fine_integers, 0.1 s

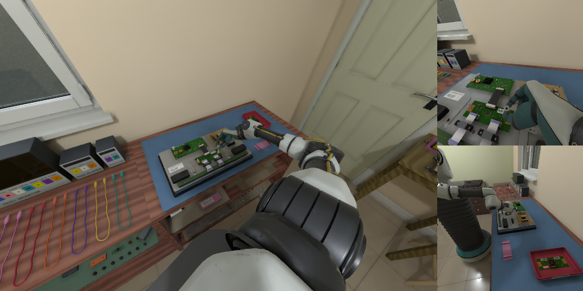R 445 -477 115, 20 62 -76, 97 -25 4, 2, tips 15 35 124, 16 60 126, 7 44 67, -10 42 60, -22 41 54. Base. Head -46 46. Camera 50 -64 713, 48 -50 -72, -72 -70 0
44481,-47691,11494,-20678,-16212,-8053,154,1512,3540,12449,1600,6010,12613,673,4377,6747,-978,4153,5971,-2168,4055,5402,0,0,0,-7976,7987

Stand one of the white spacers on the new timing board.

44426,-47748,10427,-20713,-16050,-8062,0,1582,4080,12310,1666,5487,12478,671,4379,6761,-983,4156,5935,-2145,4052,5407,4,-6,0,-7969,7986
